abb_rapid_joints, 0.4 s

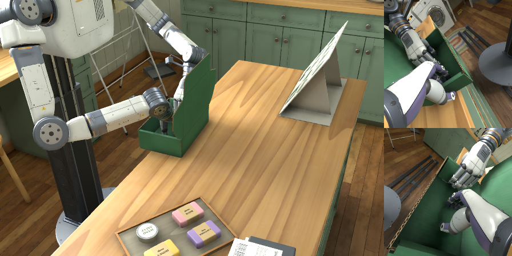R joints 19 19 -53 99 50 -66 -40, 374 33 817, 0 0 -100, 2 100 0, 48, tips 15 16 124, 21 78 125, 4 80 125, -13 82 122, -28 83 109. L joints 4 46 -33 113 66 -66 -54, 347 174 829, 0 5 -100, -5 100 5, 35, tips 15 -23 124, 21 -73 125, 4 -74 125, -12 -71 122, -27 -72 109. Torso joints 802. Base. Camera 996 -984 1624, -39 74 -55, 89 45 -3
T_ROB_R: MoveAbsJ [19.1,19.1,-52.6,99.3,49.6,-66.2,-39.7], vmax, fine, tool0;
T_ROB_R: g_MoveTo 47.7;
T_ROB_R: Set_thumb [15.4,16.4,124.0];
T_ROB_R: Set_index [20.7,77.9,124.8];
T_ROB_R: Set_middle [4.0,80.2,124.6];
T_ROB_R: Set_ring [-12.5,82.0,121.7];
T_ROB_R: Set_little [-27.8,83.5,109.0];
T_ROB_L: MoveAbsJ [3.8,45.5,-33.4,112.6,66.1,-65.9,-54.1], vmax, fine, tool0;
T_ROB_L: g_MoveTo 35.4;
T_ROB_L: Set_thumb [15.3,-23.2,124.2];
T_ROB_L: Set_index [21.2,-72.6,125.3];
T_ROB_L: Set_middle [4.1,-74.5,125.0];
T_ROB_L: Set_ring [-12.4,-71.4,121.6];
T_ROB_L: Set_little [-27.4,-72.4,109.4];
Set_torso [801.5];
Set_base [0.0,0.0,0.0];

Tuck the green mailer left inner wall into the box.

T_ROB_R: MoveAbsJ [18.5,19.3,-52.6,98.1,50.2,-65.0,-41.1], vmax, fine, tool0;
T_ROB_R: g_MoveTo 51.2;
T_ROB_R: Set_thumb [14.7,14.7,124.6];
T_ROB_R: Set_index [21.0,80.0,125.2];
T_ROB_R: Set_middle [4.0,80.1,124.8];
T_ROB_R: Set_ring [-12.5,82.2,121.7];
T_ROB_R: Set_little [-27.8,83.6,109.0];
T_ROB_L: MoveAbsJ [4.9,44.8,-34.9,112.6,62.4,-67.5,-51.8], vmax, fine, tool0;
T_ROB_L: g_MoveTo 13.0;
T_ROB_L: Set_thumb [15.9,-33.9,121.9];
T_ROB_L: Set_index [20.7,-64.5,123.9];
T_ROB_L: Set_middle [4.1,-70.4,124.5];
T_ROB_L: Set_ring [-12.4,-70.2,121.1];
T_ROB_L: Set_little [-27.5,-69.0,109.4];
Set_base [0.0,-0.1,0.0];
